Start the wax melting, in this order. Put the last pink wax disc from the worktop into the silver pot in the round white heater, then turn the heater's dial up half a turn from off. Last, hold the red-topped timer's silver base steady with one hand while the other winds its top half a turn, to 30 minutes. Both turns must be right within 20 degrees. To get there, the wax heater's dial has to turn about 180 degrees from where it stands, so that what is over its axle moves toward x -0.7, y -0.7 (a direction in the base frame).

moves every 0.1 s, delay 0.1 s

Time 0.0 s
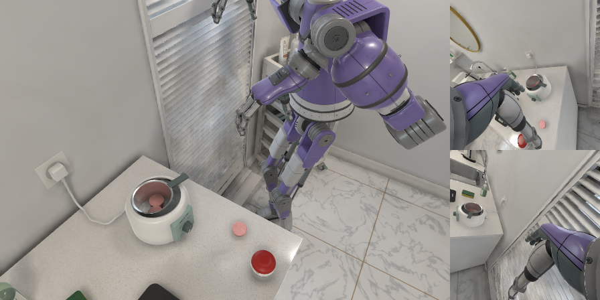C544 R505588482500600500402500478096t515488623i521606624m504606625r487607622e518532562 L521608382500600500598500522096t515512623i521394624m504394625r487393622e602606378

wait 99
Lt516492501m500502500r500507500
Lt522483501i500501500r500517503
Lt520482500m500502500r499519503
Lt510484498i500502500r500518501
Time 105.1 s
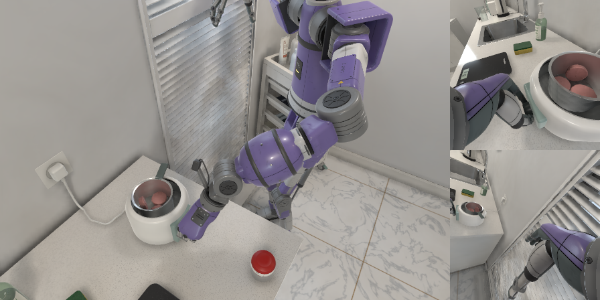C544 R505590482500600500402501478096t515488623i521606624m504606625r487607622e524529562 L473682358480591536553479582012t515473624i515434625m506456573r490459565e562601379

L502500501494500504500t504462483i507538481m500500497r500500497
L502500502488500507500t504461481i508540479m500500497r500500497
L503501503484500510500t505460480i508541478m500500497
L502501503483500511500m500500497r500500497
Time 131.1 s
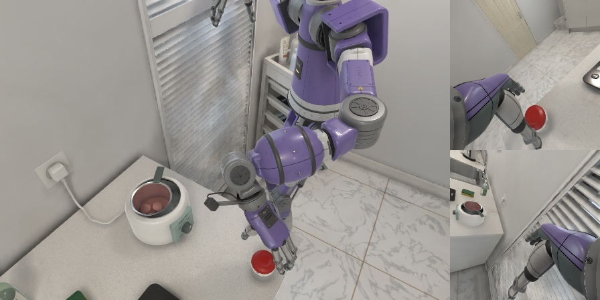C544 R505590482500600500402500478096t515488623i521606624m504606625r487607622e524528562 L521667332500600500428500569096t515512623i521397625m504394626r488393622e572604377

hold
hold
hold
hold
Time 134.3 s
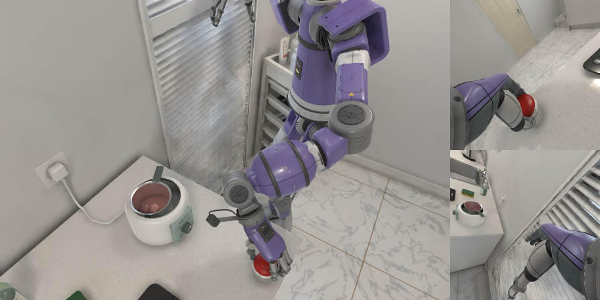C544 R505590482500600500402500478096t515488623i521606624m504606625r487607622e524528562 L521681332500600500427500568053t517480624i521412628m503412625r488412622e569610378

R500500498t500504501i500497501m500496500r500496500 L500497500
R499499492499500499500i500495501m500495500r500495500e492504494 L500487500t501461486i499517499
R498498485498501497500m500495500r500495500e484508489 L500474500
R497498477497501496500t500504501m500499500r500497500e476513483 L500459500
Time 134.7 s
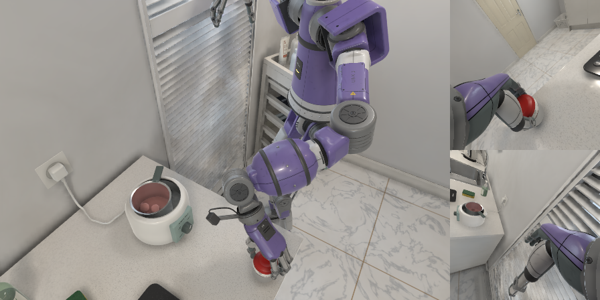C544 R504589479502600499402502478094t515492624i521601625m504602625r488602622e521530560 L522677332500600500427500568053t517481624i521413628m504413625r488415622e570608377

R496497471496501495500t500512502i500495501m500498500e480511476 L497449504502501502500
R495498464495501494500t500501500i500499500m500499500 L492447513508503505500
R495496459494502493500t500506501i500496501m500497500 L486450524514505508500
R495496457494502493500t500495499i500501500m500499500 L481458532519507512500
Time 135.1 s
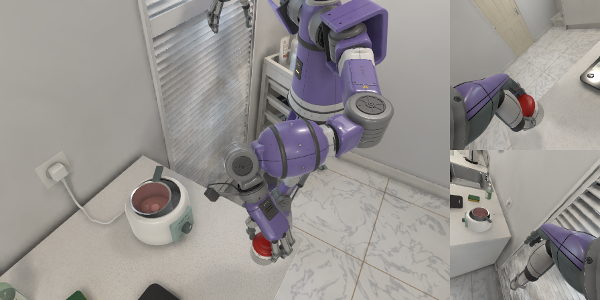C544 R503588464510599493402509480087t515497625i521598626m504600625r488600622e514534549 L518656338494599510430489570053t517481624i521413628m504413625r488415622e575601376

R495496457494501493500 L477464538522509514500
R495496457493501493500t500496499i500502499 L475467541524509515500
R494496458493502493500 L475469541525509515500t500461486e500491500
R492497458493502493500 L474469542525509516500
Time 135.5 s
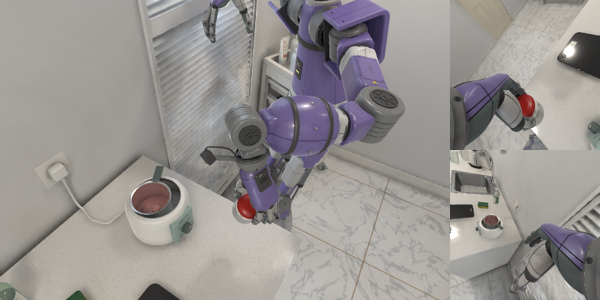C544 R501586446521597484403517481090t515494624i521599625m504599625r488600622e511537535 L508642355477588542445453569053t517481624i521413628m504413625r488415622e576598375

R489498458493502492500 L474469542525509516500
R482502461491502491500 L473470542525510516500
R474505467490503490500e482529479 L473470542525510516500
R466508475490503489500 L473470542524509515500
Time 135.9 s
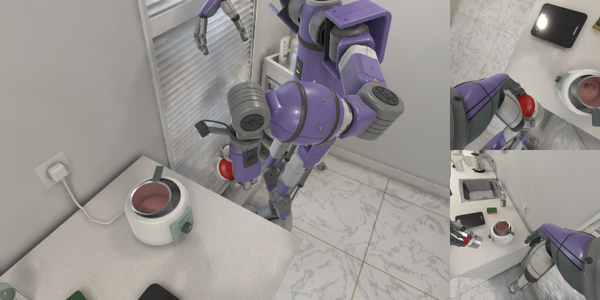C544 R495586430532591473406528481090t515494624i521599625m504599625r488600622e507546523 L497628373468562572467422553053t516481624i521413628m504412625r488415622e574597376

R461511482490503488500 L472470544525509515500
R459512487489503488500 L472471544525509516500
R460513490490502489500 L472472543525509516500
R466511492492502491500 L474473539523508514500
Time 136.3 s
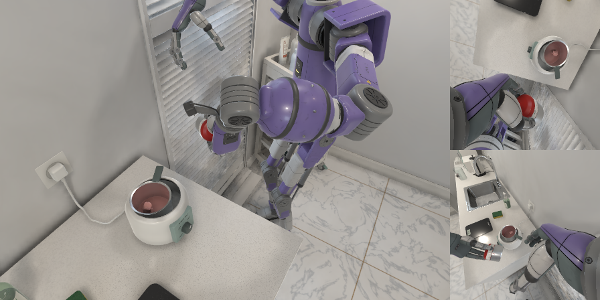C544 R479591423546579460411541480090t515494624i521599625m504599625r488600622e499559519 L486615392469527591492404526053t516481624i521413628m504412625r488415622e568599377

R472509493493502493500 L477476535520507512500
R479507495494502494500 L483481528515505510500
R486505497496501496500 L489488519511503507500
R494502498 L495494509
